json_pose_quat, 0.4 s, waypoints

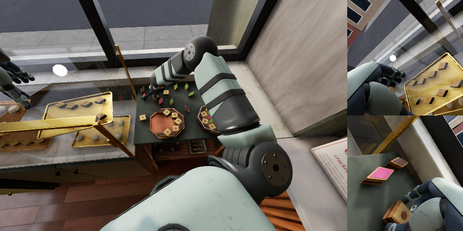R 620 -187 13, 1 -1 -100, 99 -16 1, 24, tips 12 14 105, 12 65 106, 5 37 62, -8 34 55. L 471 167 393, 0 0 -100, -100 0 0, 81, tips 13 10 103, 18 -89 104, 3 -89 105, -11 -90 102. Base. Head -30 58. Camera 115 -34 615, 46 -26 -85, -50 -87 0
{"right": {"position": [0.620, -0.187, 0.013], "rotation": [0.005, 0.760, 0.650, 0.000], "gripper": 0.024, "thumb": [0.012, 0.014, 0.105], "index": [0.012, 0.065, 0.106], "middle": [0.005, 0.037, 0.062], "ring": [-0.008, 0.034, 0.055]}, "left": {"position": [0.471, 0.167, 0.393], "rotation": [0.000, 0.707, -0.707, -0.001], "gripper": 0.081, "thumb": [0.013, 0.010, 0.103], "index": [0.018, -0.089, 0.104], "middle": [0.003, -0.089, 0.105], "ring": [-0.011, -0.090, 0.102]}, "base": [0.000, 0.000, 0.000], "head": [-0.522, 1.014]}

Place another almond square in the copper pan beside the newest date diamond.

{"right": {"position": [0.620, -0.187, 0.011], "gripper": 0.004, "thumb": [0.013, 0.021, 0.104], "index": [0.013, 0.056, 0.105], "middle": [0.005, 0.037, 0.059], "ring": [-0.008, 0.034, 0.053]}}
